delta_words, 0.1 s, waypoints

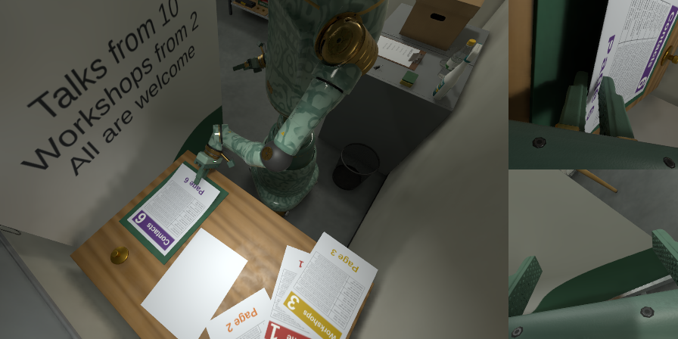R -70 826 1112, -88 45 16, 41 53 74, 110. L -216 830 426, -47 64 -61, -40 -77 -51, 13. Base. Camera 861, 0 87 50, 100 -1 0

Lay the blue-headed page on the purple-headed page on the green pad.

R up 1 ccw 1 L right 11 up 3 away 15 tipaway 0 B500500499
